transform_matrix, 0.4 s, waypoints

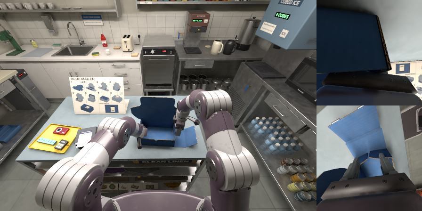R 501 -133 983, 5 1 -100, -97 26 -4, 58. L 540 128 911, 57 13 -81, 5 98 19, 22. Base. Head 0 43. Camera 23 -2 1651, 73 0 -69, 0 -100 0
right matrix: -0.256 -0.966 0.047 0.501 -0.967 0.256 0.011 -0.133 -0.023 -0.042 -0.999 0.983; gripper: 0.058
left matrix: -0.823 0.048 0.565 0.540 0.145 0.981 0.128 0.128 -0.549 0.187 -0.815 0.911; gripper: 0.022
base: 0.000 0.000 0.000
head: 0.000 0.758

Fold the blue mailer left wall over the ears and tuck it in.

right matrix: -0.678 -0.733 0.049 0.487 -0.732 0.680 0.050 -0.196 -0.070 -0.002 -0.998 0.982
left matrix: -0.802 0.055 0.595 0.542 0.178 0.972 0.151 0.132 -0.570 0.227 -0.789 0.904; gripper: 0.012
